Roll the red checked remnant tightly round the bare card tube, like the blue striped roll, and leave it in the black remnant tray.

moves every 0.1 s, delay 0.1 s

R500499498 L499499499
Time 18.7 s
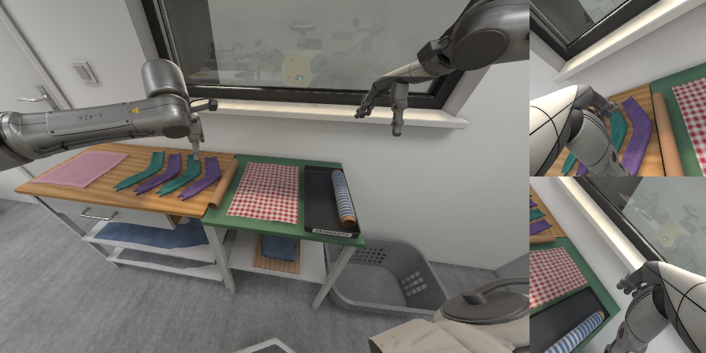C540 R573546362500600500474500596104t509490633i525612635m507613635r489613631e627492262 L447572374500600500526500403104t509510633i525388635m506387635r489387631e381534295

B501502495
B503507484
B506513468
B509519454
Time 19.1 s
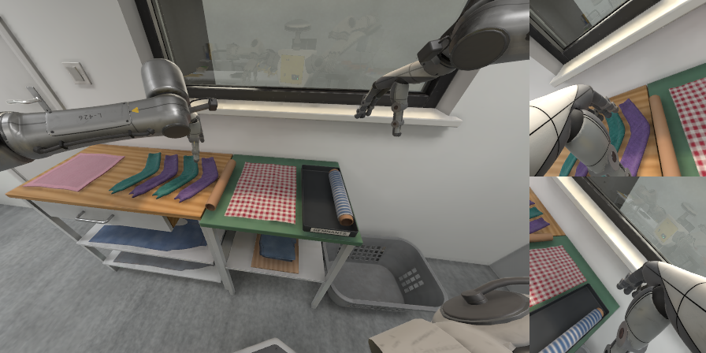C540 R573546362500600500474500596104t509490633i525612635m507613635r489613631e627492263 L446572374500600500526500403104t509510633i525388635m506387635r489387631e380533294

B512524442
B514527434
R499499499 B515528430
B515528431
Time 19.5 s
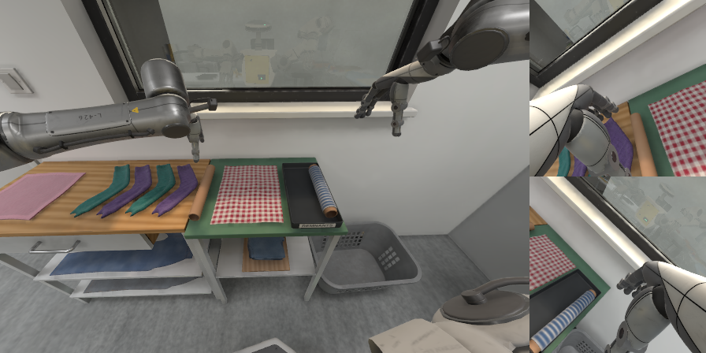C540 R573546362500600500474500596104t509490633i525612635m507613635r489613631e628492265 L446572374500600500526500403104t509510633i525388635m506387635r489387631e381534292

B514526436
L500499498 B512523443
B509518455
B506512470
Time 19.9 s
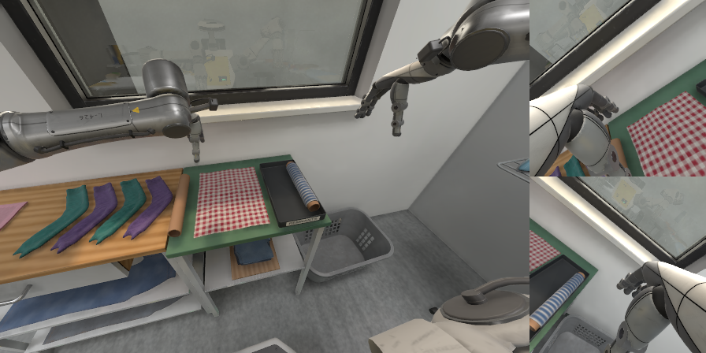C540 R573546362500600500474500596104t509490633i525612635m507613635r489613631e628492264 L447572373500600500526500403104t509510633i525388635m506387635r489387631e381533293

B503505486
hold
hold
hold
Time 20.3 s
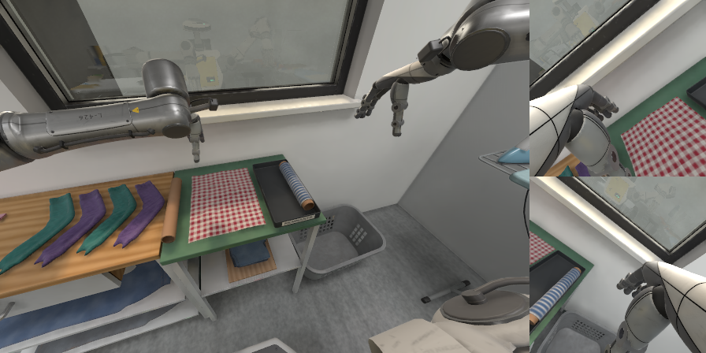C540 R573546362500600500474500596104t509490633i525612635m507613635r489613631e627492262 L447572373500600500526500403104t509510633i525388635m506387635r489387631e381533295

hold
hold
Re509513508
Re519528515
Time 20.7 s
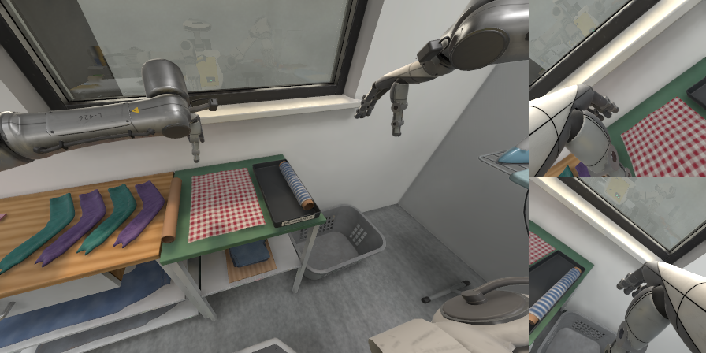C540 R573546362500600500474500597104t509490633i525612635m507613635r489613631e627492262 L447572373500600500526500403104t509510633i525388635m506387635r489387631e381533295

Re522535519
Re520536521
Re516534520
Re512530518
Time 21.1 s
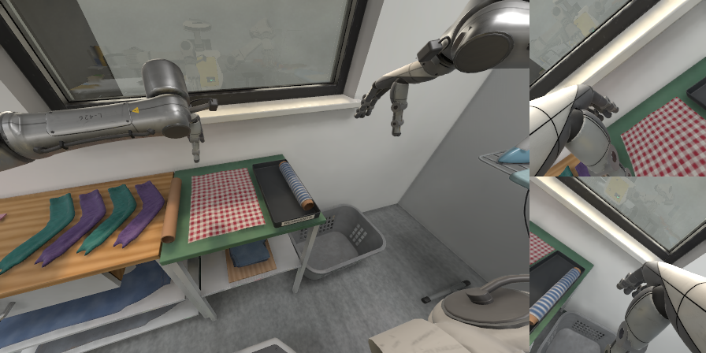C540 R573546362499600500474500597104t509490633i525612635m507613635r489613631e635505268 L447572373500600500526500403104t509510633i525388635m506387635r489387631e381534295

Re509524515
Re506518512
hold
hold
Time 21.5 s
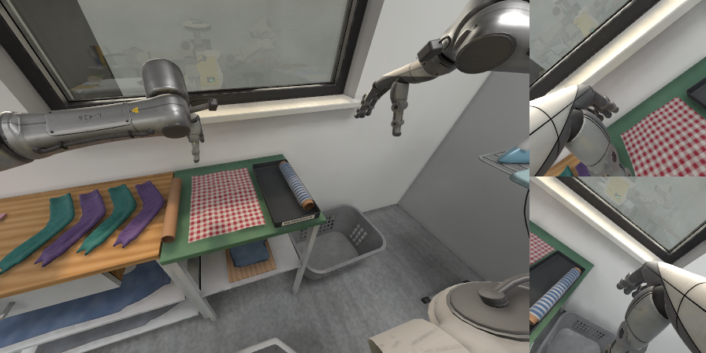C540 R573546362500600500474500596104t509490633i525612635m507613635r489613631e639513273 L447572373500600500526500403104t509510633i525388635m506387635r489387631e381533295

hold
R495500510500495500500t500501500i500499500m500498500r500498500 L495503496500492500500t500498500i500502500m500502500r500502500
R490502523500489500500t501505501i500495501m500495500r500495500e501542549 L491507494500484500500t501495501i500505501m500505500r500505500
R484508535500487500500t501508500i500492500m500492500r500492500e493548561 L487512494500481500500t501492500i500508500m500508500r500508500
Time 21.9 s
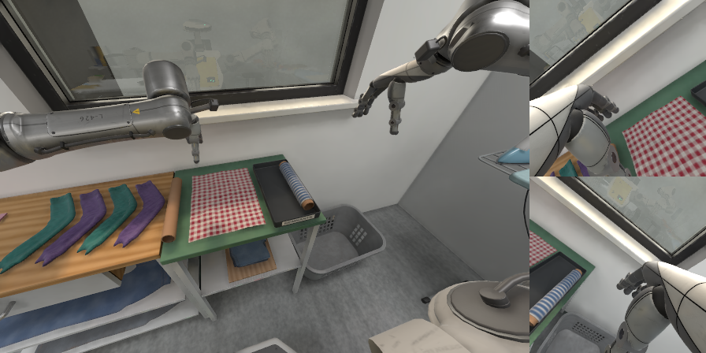C540 R572546366500600500469500595104t509491633i525611635m507612635r489612631e640517278 L445573373500600500534500406103t509508633i525390635m506389635r489388631e381534296

R476512538500487500500t502510500i500490500m500490500r500490500e484546563 L484514492500481500500t501491500i500509500m500510500r500510500
R468519532501487499500t502510500i500490500m500489500r500490500 L482515490500481500500t502490500i500510500m500511500r500511500
R464524523501486499500t502510500i500490500m500489500r500489500 L482515489500481500500t502490500i500510500m500511500r500511500
R463529514501486500500t502510500i500490500m500489500r500489500 L483514489500481500500t501495500i500505500m500505500r500505500e501501501
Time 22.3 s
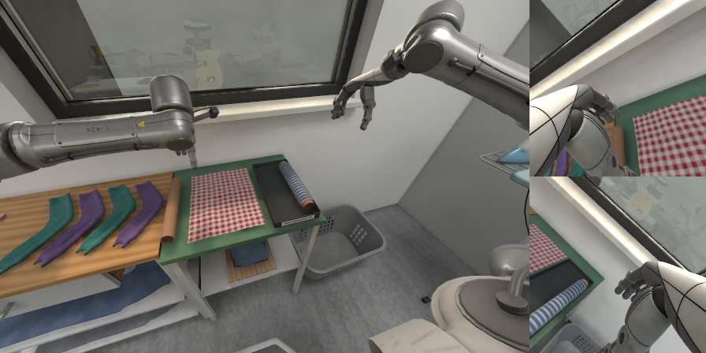C540 R561553380500600499450501587079t511503634i525598636m506599635r489599631e634536301 L439580369501600500559500420079t511497634i525402636m506401635r489401631e381536295

R464533508501487500500t502511500i500490500m500489500r500489500 L485514490500481501500t501495500i500504500m500505500r500505500e503491501
R465535501501488500500t500504500i500499500m500499500r500495500 L485515491500481501500t500496500m500501500e504484500
R465536496501487501500t501517498i500491499m500496499r500495500 L484515491499481500500t501484500i500508500m500505500r500503500e503488500
R465536492500487501500t500501500i500498500m500497500r500498500 L483515491499481500500t500498500i500502500m500502500e505487501
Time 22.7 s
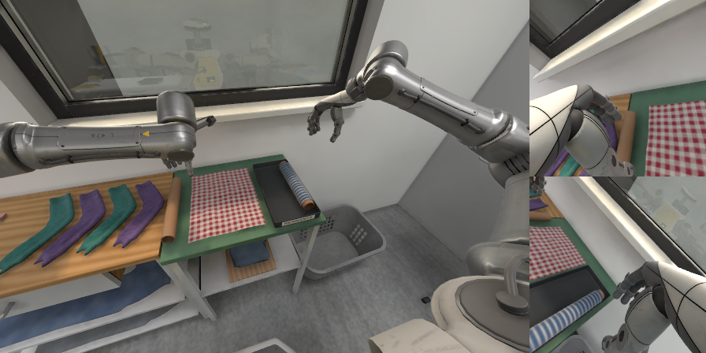C540 R545568383501600500434501575060t513514634i525590636m506590635r489588631e628547313 L432587366500600500580500440067t512490634i525407636m506407635r489407631e381533295

R465535489500488500500t500501500m500499500r500498500 L484515490500481500500t500492500i500505500m500504500e506484501
R466536486500491500500i500501500m500498500 L484515491500481500500t499506500i500498500m501500500e505489501
R467535484501494500500i500499500 L484515491500481500500m500499500e505497503
R470533483m500498500 L484516491499481500500m500499500e506495503
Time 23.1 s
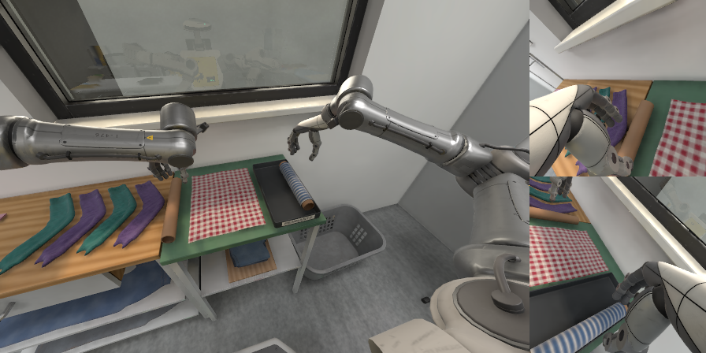C540 R530584379501600500423501564053t513517634i525586635m506587635r489586631e622558318 L425594362501600500594499466059t513485634i525411636m507410635r489408631e382527295

R473531483 L485517491499481500500e506497504
R478525485 L486516491500482501500e504504504
R484518488 L486517491500482501500e505504505
R491509493 L487517492500481500500e507499505
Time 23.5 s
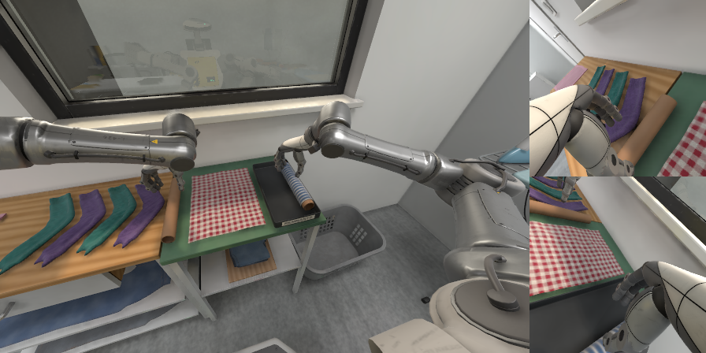C540 R520597373501600500422500563052t513517634i525585635m506585635r489586631e618567321 L419602359500600500600500493063t512489634i525409636m507409635r489408631e384527296

L489516494500481500500e508500506
L492514495500481500500e512499508
R500499499 L495510497500482500500e513497508
L498505498500489500500
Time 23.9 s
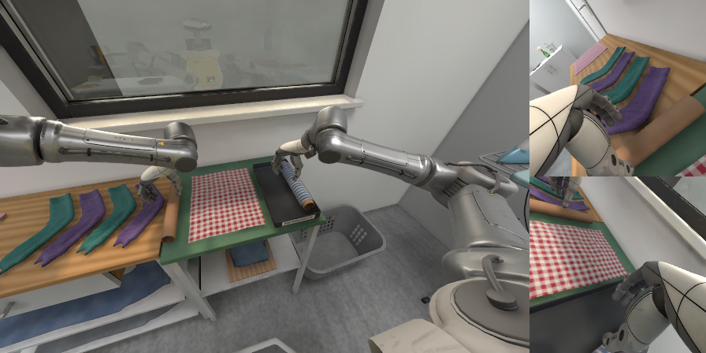C540 R518598372500600500422500563052t513517634i525585635m506585635r489586631e617569322 L415609357500600500598499522063t512489634i525409636m507409635r489408631e387526298

hold
hold
hold
hold
hold
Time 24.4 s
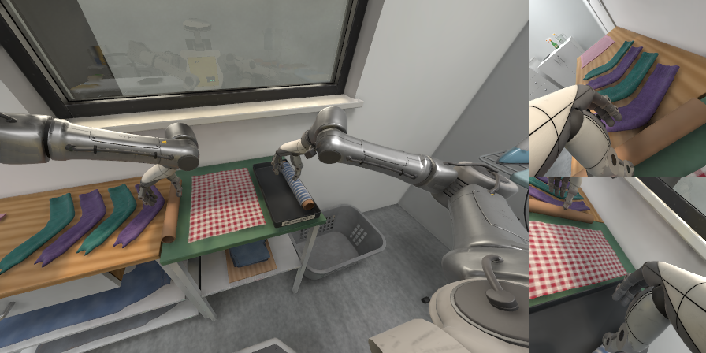C540 R518598372500600500422500563052t513517634i525585635m506585635r489586631e617569322 L414610356500600500596500528063t512489634i525409636m507409635r489408631e389526299

hold
R500498498 L500498498
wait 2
R499499499
hold
L500505499
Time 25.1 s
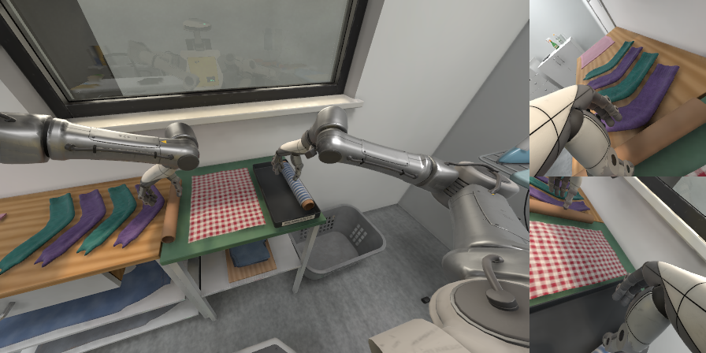C540 R519598371500600500422500563052t513517634i525585635m506585635r489586631e617569322 L415609356500600500596500528063t512489634i525409636m507409635r489408631e389525299

L502515498
L502522497t501496500i500503500m500504500r500504500
L502523498t501493500i500507500m500507500r500507500
L501520498t502490500i500510500m500510500r500510500
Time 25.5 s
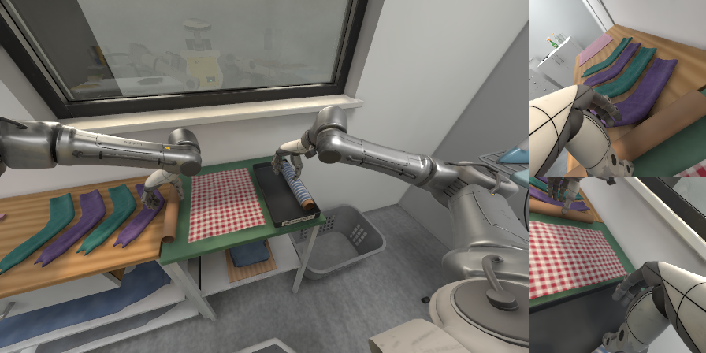C540 R518598372500600500422500563052t513517634i525585635m506585635r489586631e617569322 L415615356500600500596500528062t512488634i525410636m507410635r489409631e389529300

L500516498t502489500i500510500m500510500r500510500
L499510498t502491500i500505500m500505500r500510500
Lt500498500i500506500m500505500r500505500
Li500503500m500501500r500504500
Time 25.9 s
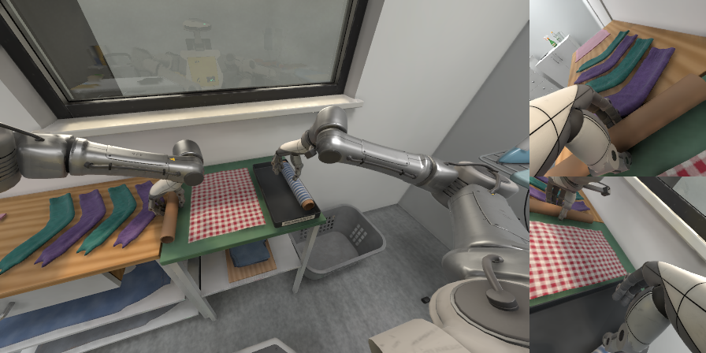C540 R518598371500600500422500563052t513517634i525585635m506585635r489586631e617569322 L416622356500600500596500528039t514476634i525421636m507421635r489422631e390534301

L500499499t500494499i500505499m500503499r500502500
Lt501486497i499507498m500503499r500502499
L500496499t501484496i499508498m500504499r500503499
L501491499500502500500t501484496i499510498m500506499
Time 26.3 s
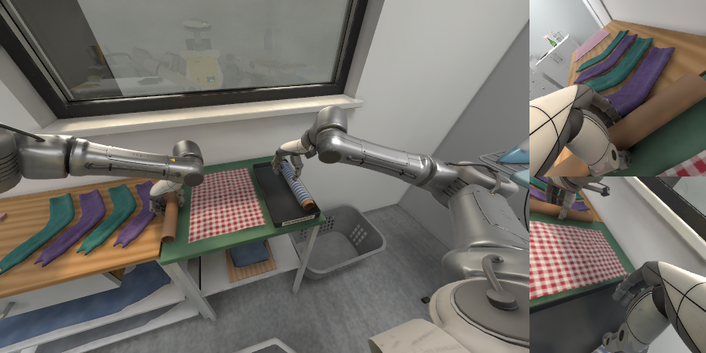C540 R518598371500600500422500563052t513517634i525585635m506585635r489586631e617569322 L416623356500600500596500528034t514475634i525425635m507424635r489424631e390534301

L503486500500507500500t501485497
L507483500500513500500t500486497
L512484500500517500500t500486497
L515486500500518500500t500485497i500508498e503488499
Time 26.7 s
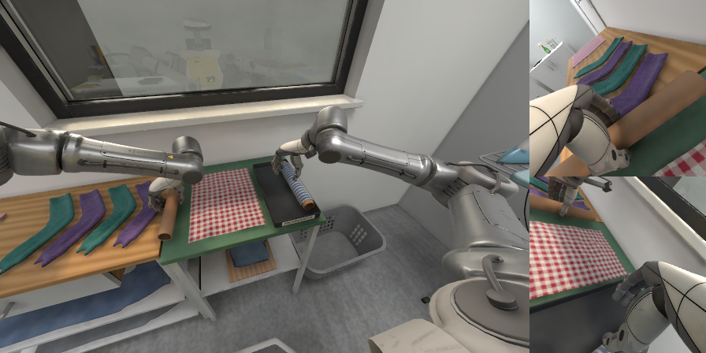C540 R518598371500600500422500563052t513517634i525585635m506585635r489586631e617569322 L417618356500600500598500518032t515474634i524426635m507425635r489424631e389530300

L517488501500518500500t500486497m500504499
L518491501500519500500t500487497i499507498
L519493502500519500500t500487497i499506499m500503499
L519495501500518500500t500488497
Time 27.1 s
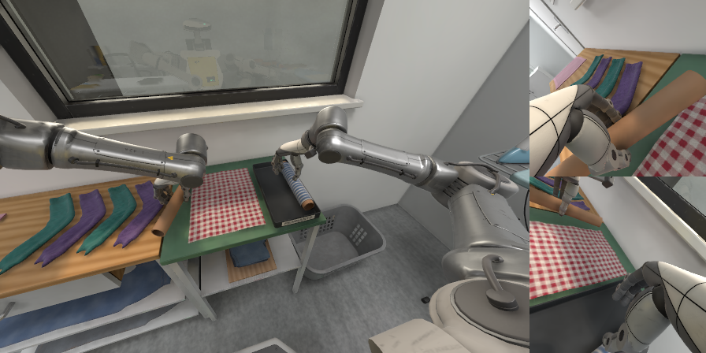C540 R518598371500600500422500563052t513517634i525585635m506585635r489586631e617569322 L425613357500600500599500490032t515474634i525426635m507425635r489424631e390526300

L520496501501518499500t500488498
L520497502501519499500t500489498
L520498502500519500500t500489498
L520499501500518500500t500489497r500502500e505500503
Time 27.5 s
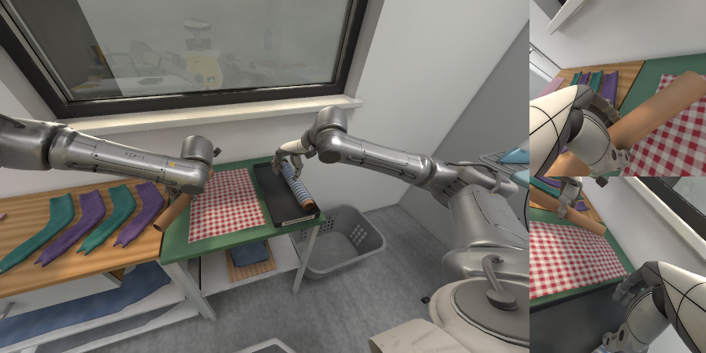C540 R518598372500600500422500563052t513517634i525585635m506585635r489586631e617569322 L434611358500600500593500463032t514474634i525426635m507425635r489424631e391525300

L520500501500518499500t500489498i500506499e504499502
L520501502500518499500t500490498i500505499e503501502
L519502502501519500500t500489498i500506499e502503502
L519503502501519500500t500489497e501504502
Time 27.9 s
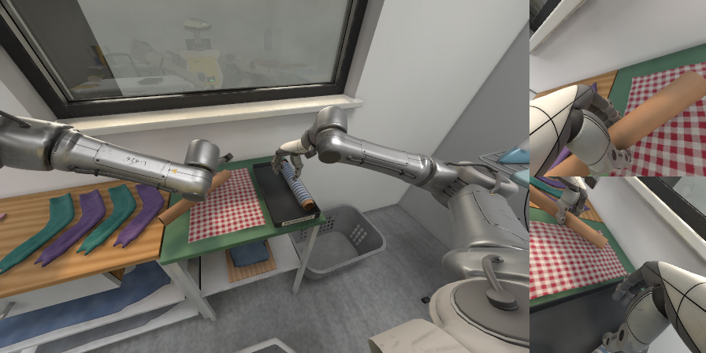C540 R518598372500600500422500563052t513517634i525585635m506585635r489586631e617569322 L443612359500600499579500439033t514474634i525426635m507425635r489424631e393524301

L519504502500518499500t500489498e501505502
L519504502500518499500t500489498i499505499
L518505502500519499500t499489498
L517506502500519499500t500489498
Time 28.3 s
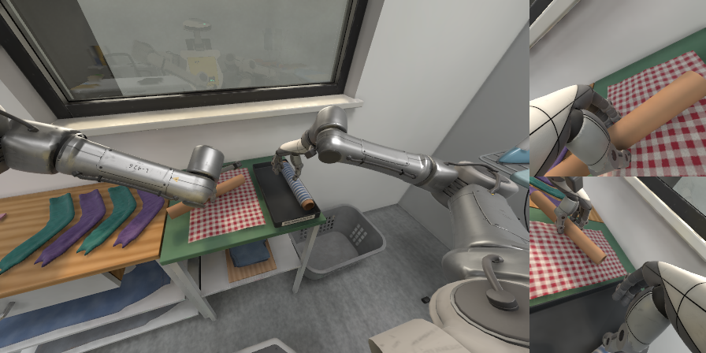C540 R518598371500600500422500563052t513517634i525585635m506585635r489586631e617569322 L451614361499600500559500419033t514474634i525426635m507425635r489424631e394526302

L513506502501518499500t499490498
L510506501501518499500t499490498e494505498
L506504500500514500500t499490498
L502500500500507500500t499490498
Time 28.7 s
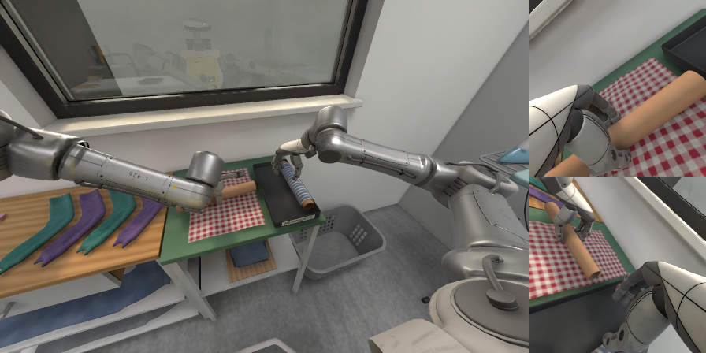C540 R518598371500600500422500563052t513517634i525585635m506585635r489586631e617569322 L458617362500600500534500406033t514475634i525426635m507425635r489424631e393528302

Lt499490498
L499499499t499490498
Lt499490498
L501501499t499490498
